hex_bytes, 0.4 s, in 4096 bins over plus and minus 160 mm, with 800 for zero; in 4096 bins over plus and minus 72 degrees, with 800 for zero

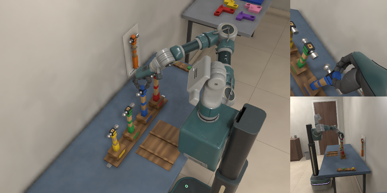R -54 1016 979, -5 100 1, -99 -5 14, 18, tips 16 31 124, 23 63 125, 6 66 125, -10 41 61, -21 40 55. Base. Camera 1304, -3 74 67, 100 4 0

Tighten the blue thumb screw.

7FF8047FF8007D8C9DF567FD7F88097FF8128007FF81880C7FB8067DA7FB7FE7E2800800800
